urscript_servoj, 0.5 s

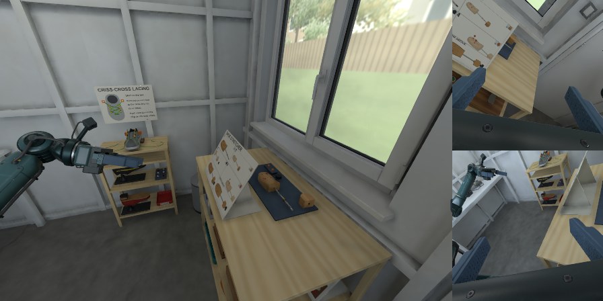R joints 6 52 38 128 -60 84 -13, 338 -263 1198, 39 87 -31, 86 -46 -20, 110. L joints 21 64 5 91 -55 78 -30, 477 355 1134, 41 -85 -33, -74 -52 43, 110. Torso joints 424. Base. Head 12 27. Camera 119 21 1382, 87 19 -45, 21 -98 0
servoj([0.1021, 0.9045, 0.6648, 2.2260, -1.0391, 1.4631, -0.2256]) # right
rq_move(0) # right
servoj([0.3689, 1.1114, 0.0827, 1.5917, -0.9662, 1.3560, -0.5175]) # left
rq_move(0) # left
set_torso([0.424])
set_base([0.000, 0.000, 0.0000])
set_head([0.2145, 0.4656])

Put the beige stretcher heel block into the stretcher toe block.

servoj([0.1023, 0.9046, 0.6649, 2.2251, -1.0385, 1.4634, -0.2260]) # right
servoj([0.3700, 1.1113, 0.0818, 1.5921, -0.9665, 1.3556, -0.5167]) # left
set_base([0.012, -0.063, 0.2447])
